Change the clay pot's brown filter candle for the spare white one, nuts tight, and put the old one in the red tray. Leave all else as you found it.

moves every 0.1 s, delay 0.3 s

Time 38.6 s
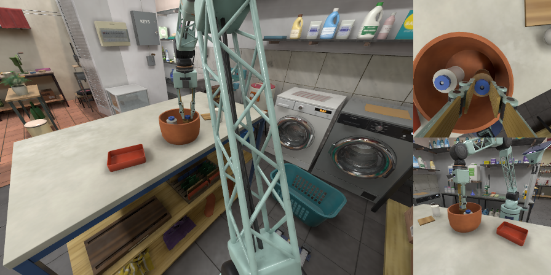C532 R473594464499600500599501513041e505468358

R500500500499529500500
R500500500499539500500
R500500500500541500500
R500500499500541500500
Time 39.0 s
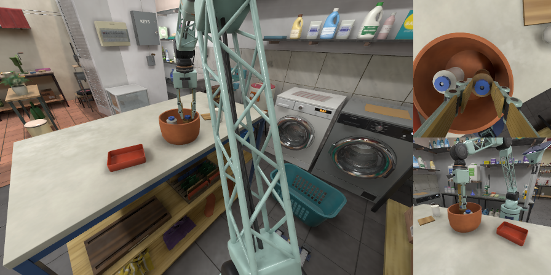C532 R473594464499600500600501506047e505468357

R500500499500541500500
R500500501499541500500
R500500500499541500500
R500500500500541500500
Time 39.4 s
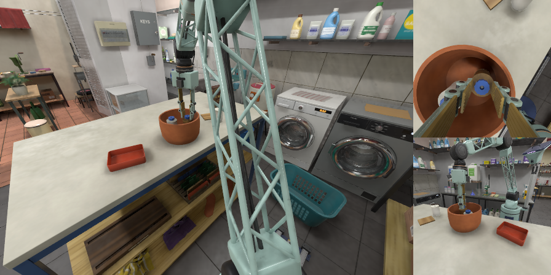C532 R473594464499600500586501450047e505468357

R500500500500541500500
R500500500499541500500
R500500500499541500500
R500500500500541500500
